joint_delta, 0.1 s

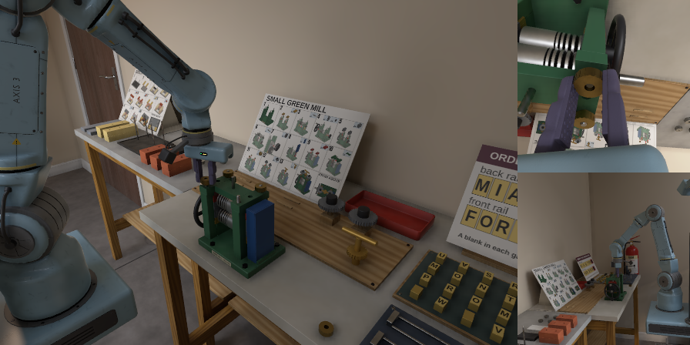R joints 34 8 22 128 -18 52 -46, 397 -79 1033, 0 0 -100, -40 92 0, 23. Torso joints 518. Base. Camera 0 -670 1369, 64 64 -42, 71 -71 -1

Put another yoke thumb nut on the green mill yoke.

R465505466491499507741477 B500500500
